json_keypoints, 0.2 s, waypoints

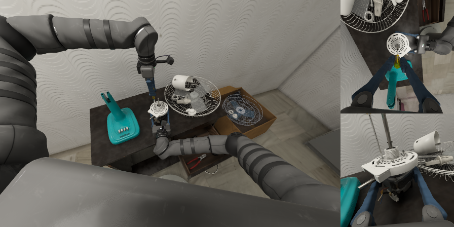R 508 149 344, 95 29 -11, 29 -96 -2, 92. L 500 169 535, 1 0 -100, -98 -17 0, 13. Camera 91 11 942, 57 9 -81, 16 -99 0
{"right": {"points": [393.6, 114.0, 357.7, 491.7, 202.3, 345.7, 523.9, 94.7, 343.2]}, "left": {"points": [499.0, 168.7, 655.4, 483.1, 165.6, 535.3, 516.0, 171.4, 535.5]}}

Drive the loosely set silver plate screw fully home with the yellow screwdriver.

{"right": {"points": [394.1, 114.3, 357.0, 493.5, 198.0, 344.7, 523.0, 99.9, 342.4]}, "left": {"points": [501.5, 170.8, 648.4, 490.8, 174.3, 528.5, 508.5, 164.9, 528.3]}}
